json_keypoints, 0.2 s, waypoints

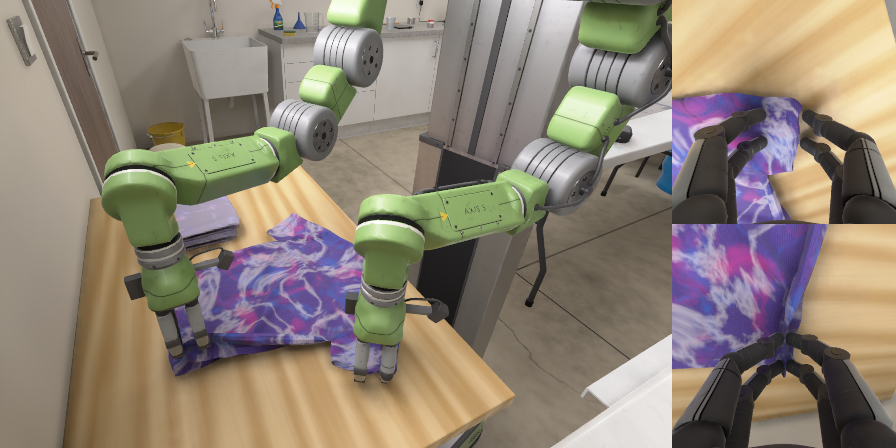R 562 -43 47, 3 15 -99, 21 96 15, 0, tips 19 -6 148, 18 9 148, -18 9 148, -18 -6 148. L 345 144 17, -1 -2 -100, 75 66 -3, 39, tips 18 27 146, 18 -28 147, -18 -27 147, -18 28 146. Base. Camera 623 379 518, -53 -63 -57, -77 64 1
{"right": {"points": [558.1, -60.9, 165.9, 559.8, -52.4, 45.8, 564.1, -33.1, 48.8], "thumb": [18.7, -6.2, 147.5], "index": [18.4, 9.3, 147.9], "middle": [-18.4, 8.5, 147.9], "ring": [-18.4, -6.3, 147.6]}, "left": {"points": [346.6, 147.1, 136.5, 367.1, 163.9, 15.8, 322.8, 124.8, 17.3], "thumb": [18.4, 27.3, 146.4], "index": [18.4, -27.8, 146.7], "middle": [-18.4, -27.5, 146.8], "ring": [-18.4, 27.6, 146.4]}, "base": [0.0, 0.0, 0.000]}

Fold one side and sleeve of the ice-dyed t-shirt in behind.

{"right": {"points": [558.0, -61.0, 165.9, 559.8, -52.5, 45.8, 564.0, -33.2, 48.9], "thumb": [18.6, 24.2, 128.1], "index": [18.4, -33.5, 117.4], "middle": [-18.4, -34.5, 117.4], "ring": [-18.4, 34.5, 117.2]}, "left": {"points": [346.0, 146.6, 135.6, 366.8, 163.5, 14.9, 322.3, 124.2, 16.4], "thumb": [18.4, 26.4, 146.3], "index": [18.4, -26.8, 146.7], "middle": [-18.4, -27.3, 146.8], "ring": [-18.4, 27.1, 146.4]}, "base": [0.1, -0.1, 0.000]}
